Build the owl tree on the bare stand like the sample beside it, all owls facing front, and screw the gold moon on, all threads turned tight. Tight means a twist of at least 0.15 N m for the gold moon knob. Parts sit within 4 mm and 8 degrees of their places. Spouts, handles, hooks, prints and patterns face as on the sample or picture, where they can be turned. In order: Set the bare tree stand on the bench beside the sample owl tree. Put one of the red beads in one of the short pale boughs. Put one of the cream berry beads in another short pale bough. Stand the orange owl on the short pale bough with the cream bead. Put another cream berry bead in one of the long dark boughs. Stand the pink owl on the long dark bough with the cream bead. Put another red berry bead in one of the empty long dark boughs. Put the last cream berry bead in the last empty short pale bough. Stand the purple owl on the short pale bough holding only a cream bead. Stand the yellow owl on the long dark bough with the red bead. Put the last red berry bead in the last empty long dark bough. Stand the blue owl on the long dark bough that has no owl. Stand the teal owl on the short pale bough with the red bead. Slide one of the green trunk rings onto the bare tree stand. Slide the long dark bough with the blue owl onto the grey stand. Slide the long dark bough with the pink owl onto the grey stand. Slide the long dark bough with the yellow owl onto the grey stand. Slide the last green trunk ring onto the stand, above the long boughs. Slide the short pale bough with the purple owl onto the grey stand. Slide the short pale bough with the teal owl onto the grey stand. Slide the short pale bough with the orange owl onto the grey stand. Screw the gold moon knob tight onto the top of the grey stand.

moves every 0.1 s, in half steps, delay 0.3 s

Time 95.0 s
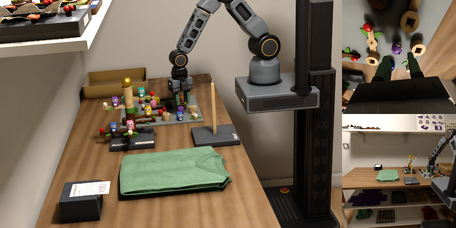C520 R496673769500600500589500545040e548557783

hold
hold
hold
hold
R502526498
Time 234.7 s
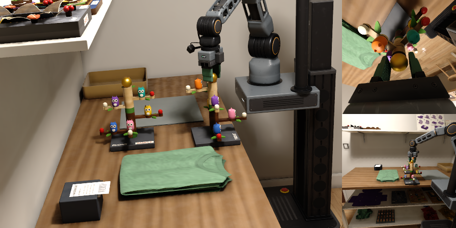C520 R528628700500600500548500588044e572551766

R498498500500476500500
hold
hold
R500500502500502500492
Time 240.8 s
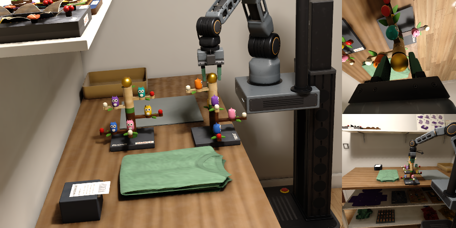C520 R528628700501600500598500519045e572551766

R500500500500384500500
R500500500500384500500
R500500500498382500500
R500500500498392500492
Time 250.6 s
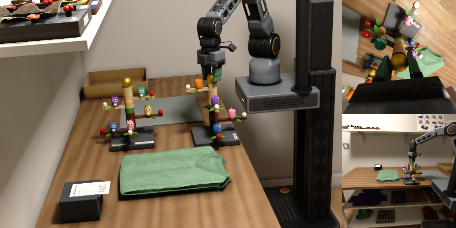C520 R528629700500600500552500415039e572551766

R498500502500610500500
R498500502500612500500
R500500502500604500500
R500500500500566500500
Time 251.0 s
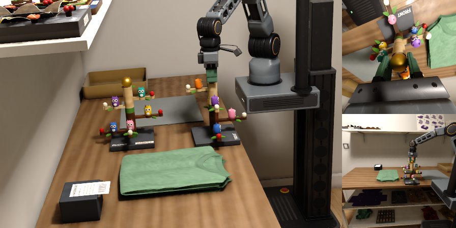C520 R528629700500600500471500404039e572551766

R500500500500526500500
hold
hold
R500500500500502500510
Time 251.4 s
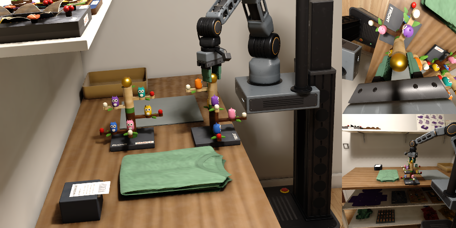C520 R528629700500600500423500436038e572551766

R500500500500502500508
hold
hold
hold
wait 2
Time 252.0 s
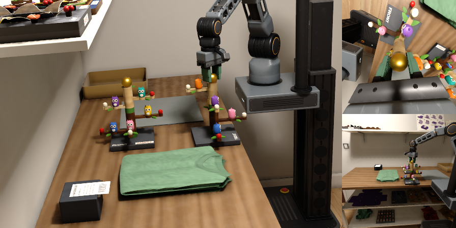C520 R528629700500600500422500437045e572551766

hold
R500474502
R503448506
R514436520
R525436534
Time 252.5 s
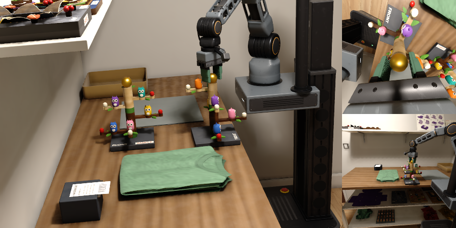C520 R528627700500600500422500438046e573550767

R533446547
R536458554
R531470547
R522480533
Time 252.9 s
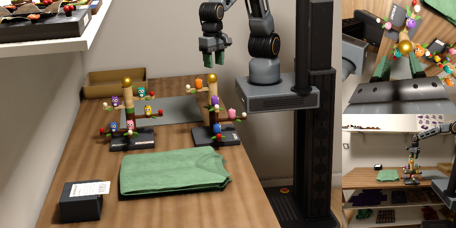C520 R532614707500600500422500438046e579546776

R511492516
hold
hold
hold
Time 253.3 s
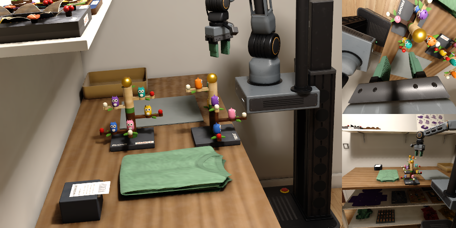C520 R538609714500600500422500438046e584544783

hold
hold
hold
hold
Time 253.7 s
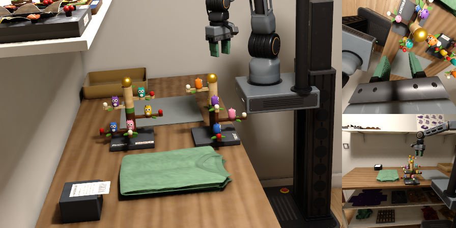C520 R537609714500600500422500438046e584544783

hold
hold
hold
hold
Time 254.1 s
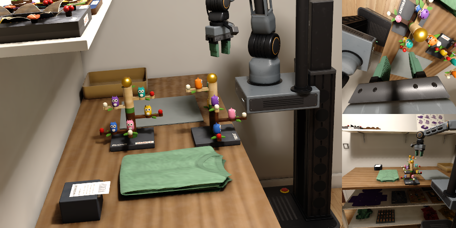C520 R537609714500600500422500438046e584544783

done
